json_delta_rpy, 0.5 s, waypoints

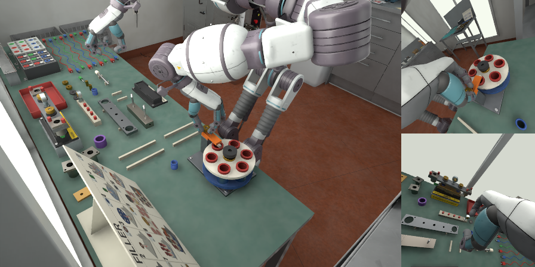R 683 -220 245, 0 0 -100, 97 -26 0, 26, tips 24 26 134, 25 90 136, 9 54 93. L 566 242 132, -4 3 -100, 73 -68 -5, 13, tips 29 -41 152, 34 -73 154, 8 -76 154. Base. Camera 1019 753 710, -48 -57 -67, -78 62 3

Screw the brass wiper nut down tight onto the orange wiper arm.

{"right": {"position": {"x": -0.6, "y": -0.4, "z": 0.2}, "thumb": {"thumb_x": 0.0, "thumb_y": 0.5, "thumb_z": -0.1}, "index": {"index_x": -0.1, "index_y": -0.2, "index_z": -0.8}, "middle": {"middle_x": 0.0, "middle_y": 0.3, "middle_z": -0.2}}, "left": {"position": {"x": -2.1, "y": -1.7, "z": 1.5}, "rotation": {"roll": -0.1, "pitch": 0.1, "yaw": -0.4}, "grip": 0.14, "thumb": {"thumb_x": 0.0, "thumb_y": 1.3, "thumb_z": 0.2}, "index": {"index_x": 0.0, "index_y": -2.6, "index_z": 0.4}, "middle": {"middle_x": -0.1, "middle_y": -1.1, "middle_z": 0.1}}, "base": {"forward": 0.0, "left": -0.1, "turn_left": 0.0}}
